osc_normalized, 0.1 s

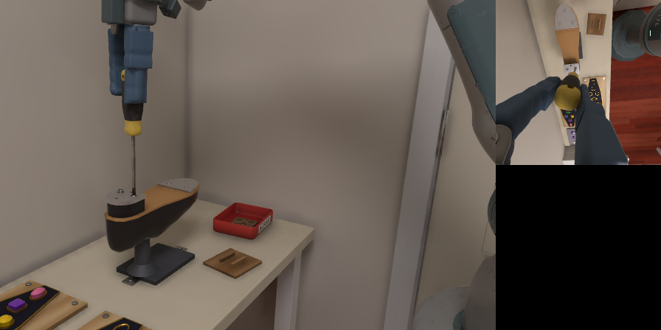R 581 186 329, 3 4 -100, -95 30 -1, 31. Camera 50 686 438, 52 -80 -28, -83 -55 4

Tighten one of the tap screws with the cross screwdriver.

[0.018, 0.008, 0.000, 0.003, 0.004, -0.357, 1.00]
